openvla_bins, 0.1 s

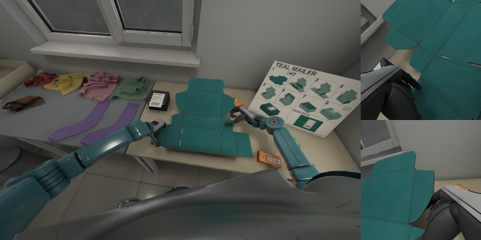R 263 -18 685, -81 25 53, 11 -82 56, 48, tips 15 4 125, 15 90 126, 6 43 74. L -111 75 679, 1 56 83, -39 77 -51, 62, tips 14 7 124, 14 -96 125, 6 -44 74. Base. Head -13 56. Camera 617, 0 -57 -82

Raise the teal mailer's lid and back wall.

128 130 117 128 124 123 128 128 128 128 128 128 128 128 128 128 128 128 128 128 128 128 153 128 127 128 128 128 128 128 128 128 128 128 128 128 128
